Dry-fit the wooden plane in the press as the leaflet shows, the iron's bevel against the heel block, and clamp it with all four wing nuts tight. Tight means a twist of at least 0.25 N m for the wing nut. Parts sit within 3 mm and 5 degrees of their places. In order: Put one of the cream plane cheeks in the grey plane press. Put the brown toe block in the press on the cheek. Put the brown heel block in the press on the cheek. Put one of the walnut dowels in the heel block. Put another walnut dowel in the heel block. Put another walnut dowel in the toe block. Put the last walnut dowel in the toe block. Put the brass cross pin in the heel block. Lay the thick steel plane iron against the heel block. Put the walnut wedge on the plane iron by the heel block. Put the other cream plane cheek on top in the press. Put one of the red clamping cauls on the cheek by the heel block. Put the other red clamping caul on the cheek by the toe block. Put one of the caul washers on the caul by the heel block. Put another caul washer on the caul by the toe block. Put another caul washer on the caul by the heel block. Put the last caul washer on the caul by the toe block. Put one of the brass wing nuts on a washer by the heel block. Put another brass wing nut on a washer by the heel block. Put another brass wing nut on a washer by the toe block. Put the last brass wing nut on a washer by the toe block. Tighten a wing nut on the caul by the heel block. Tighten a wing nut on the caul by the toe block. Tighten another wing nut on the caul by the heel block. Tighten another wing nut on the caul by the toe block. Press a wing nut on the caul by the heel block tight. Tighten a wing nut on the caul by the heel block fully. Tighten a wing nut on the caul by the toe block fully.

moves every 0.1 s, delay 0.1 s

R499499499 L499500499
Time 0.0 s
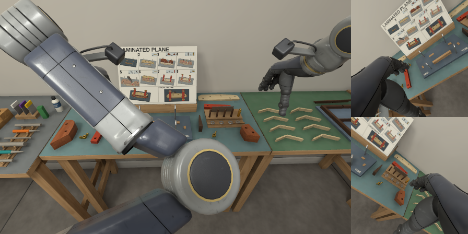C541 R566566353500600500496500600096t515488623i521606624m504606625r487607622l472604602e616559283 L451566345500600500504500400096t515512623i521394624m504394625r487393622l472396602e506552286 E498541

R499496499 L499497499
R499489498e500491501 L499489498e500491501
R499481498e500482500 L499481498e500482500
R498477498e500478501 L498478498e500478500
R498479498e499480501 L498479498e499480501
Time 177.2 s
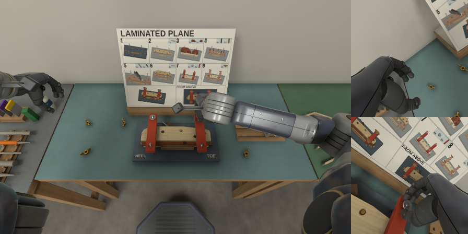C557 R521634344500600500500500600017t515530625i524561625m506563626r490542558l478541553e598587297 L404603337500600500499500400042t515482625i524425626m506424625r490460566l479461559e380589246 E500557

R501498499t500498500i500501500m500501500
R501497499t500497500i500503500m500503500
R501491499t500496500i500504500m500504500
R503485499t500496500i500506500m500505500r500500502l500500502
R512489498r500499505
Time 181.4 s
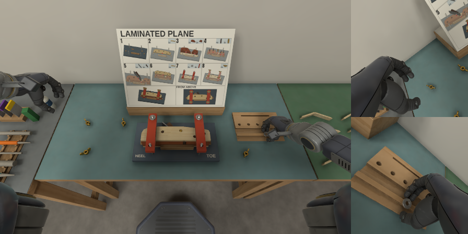C557 R595659337500600500500500600030t515524625i524568625m506569626r490541566l479539559e623574245 L404603337500600500499500400042t515482625i524425626m506424625r490460566l479461559e380590247 E500557

R500500499t500505500i499497501m500495500
R500501500t500506500i499496501m500494500
Rt500506500i500495500m500494500
Rt500505500i500493500m500494500
Rt500500499i500493499m500494499
Rt500503499i500498499m500498499
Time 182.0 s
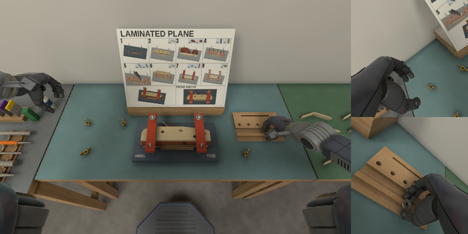C557 R595659337500600500500500600019t515529625i524563626m506563626r490541566l479539559e623574245 L404603337500600500499500400042t515482625i524425626m506424625r490460566l479461559e380590247 E500557

Rt500509497i499498498m500498498r500500499l500500499
R500498498t501514497i499497499m500497498r500500497l500500497
R499490498t501514497i499495499m499495498l501500497e502492501
R497481499t501511497i499494498r500500497e504485500
R490476498500499500500i499493498r500500497l501501498e503486500
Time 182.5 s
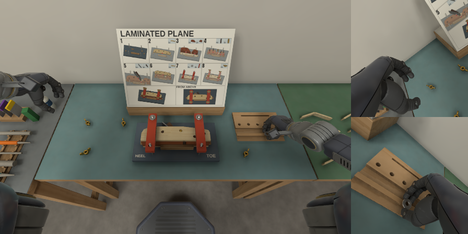C557 R595656337500600500500500600017t515531624i524564626m506563625r490540563l479539557e624572245 L404603337500600500499500400042t515482625i524425626m506424625r490460566l479461559e380590247 E500557

R481474496500498500500l501501498e502490499
R469474493500496500500r500500497l500500498e501494501
R460476491500495500500r500500497l500500498e500499505
R455479491500494500500
R453482491500494500500r500501497l500501498
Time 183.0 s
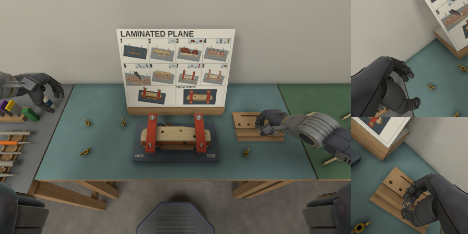C557 R579643334500600500494500600016t515531624i524563626m506562625r491540559l479540553e625568245 L404603337500600500499500400042t515482625i524425626m506424625r490460566l479461559e380590247 E500557

R453484491500494500500
R453485491500494500500e497510524
R452487490500493500500r499501499l500501499e495511530
R451488490500493500500e492514535
R451489490500494501500e489516538
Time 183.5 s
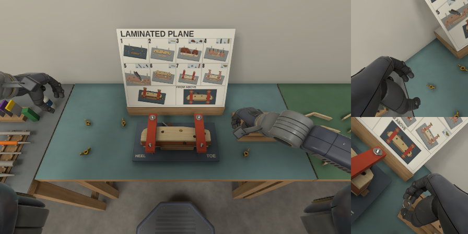C557 R553635329500600500481500598016t515531624i524563626m506562625r490542557l479541551e623574256 L404603337500600500499500400042t515482625i524425626m506424625r490460566l479461559e380589247 E500557

R452489490500494501500
R452490490500494500500
R451490490500493500500
R451491490500493500500e468513549
R451492489500494500500e463511549
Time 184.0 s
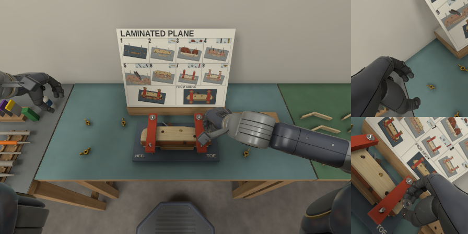C557 R523629323500600500468500595016t515531624i524563626m506562625r490542556l478541551e610585285 L404603337500600500499500400042t515482625i524425626m506424625r490460566l479461559e380589247 E500557

R451493490500494500500e458511546
R451493490500493500500e454509542
R451493489500493500500e451506537
R452494489500494500500e450504532
R453495490500494501500e451501526
